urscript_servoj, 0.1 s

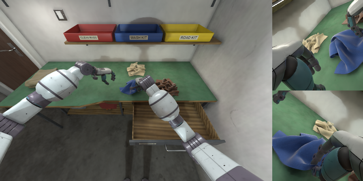R joints 45 16 -34 107 7 -79 30, 728 -24 862, 12 2 -99, 98 14 12, 0, tips 25 49 152, 35 68 154, 6 68 153. L joints 64 49 -47 96 68 -52 -7, 778 230 915, 10 -9 -99, -76 63 -13, 39, tips 21 -28 153, 30 -87 154, 6 -88 155. Torso joints 499. Base. Head 0 49. Camera 181 0 1464, 66 0 -75, 0 -100 0
servoj([0.7902, 0.2812, -0.5958, 1.8638, 0.1176, -1.3758, 0.5264]) # right
rq_move(255) # right
set_thumb([0.025, 0.049, 0.152]) # right
set_index([0.035, 0.068, 0.154]) # right
set_middle([0.006, 0.068, 0.153]) # right
servoj([1.1166, 0.8637, -0.8205, 1.6787, 1.1805, -0.9125, -0.1218]) # left
rq_move(172) # left
set_thumb([0.021, -0.028, 0.153]) # left
set_index([0.030, -0.087, 0.154]) # left
set_middle([0.006, -0.088, 0.155]) # left
set_torso([0.499])
set_base([0.000, 0.000, 0.0000])
set_head([-0.0007, 0.8485])

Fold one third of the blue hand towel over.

servoj([0.7759, 0.2977, -0.5866, 1.8871, 0.1242, -1.3760, 0.5238]) # right
set_thumb([0.026, 0.078, 0.139]) # right
set_index([0.029, 0.047, 0.145]) # right
set_middle([0.006, 0.061, 0.150]) # right
set_thumb([0.022, -0.028, 0.153]) # left
set_base([0.000, 0.000, -0.0002])
